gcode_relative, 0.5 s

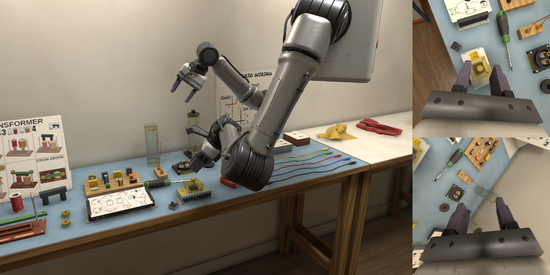R 524 42 1175, 55 18 -82, 79 22 58, 53. L 422 142 949, 61 22 -76, 35 -94 0, 38. Base. Camera -58 1043 1398, 41 -85 -32, -90 -43 -2

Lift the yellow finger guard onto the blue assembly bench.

T1 G91 G1 X-0.4 Y0.1 Z-0.2
T2 G91 G1 X11.4 Y3.7 Z-19.9 A0.1 B-1.1 C-0.7 S31.8
